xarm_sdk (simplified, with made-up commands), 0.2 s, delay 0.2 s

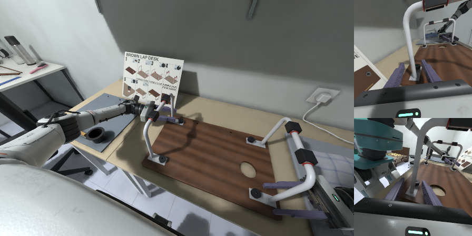R 348 -225 46, -30 93 -21, 95 30 -1, 60. L 580 225 58, 30 -94 -13, -95 -30 0, 60. Base. Head 22 45. Camera 146 31 502, 66 27 -70, 38 -93 0
right.set_servo_cartesian([347.7, -224.5, 46.0, -178.4, -77.8, 106.0])
right.set_gripper_position(401)
left.set_servo_cartesian([579.6, 225.1, 57.8, 179.6, -82.3, -72.1])
left.set_gripper_position(399)
base.move(0.0, 0.0, 0.0)
head.move(22.1, 44.6)

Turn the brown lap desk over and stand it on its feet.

right.set_servo_cartesian([347.1, -224.3, 45.8, -178.4, -77.7, 106.0])
right.set_gripper_position(135)
left.set_servo_cartesian([579.5, 225.3, 58.0, 179.8, -82.2, -72.2])
left.set_gripper_position(133)
head.move(22.0, 44.6)
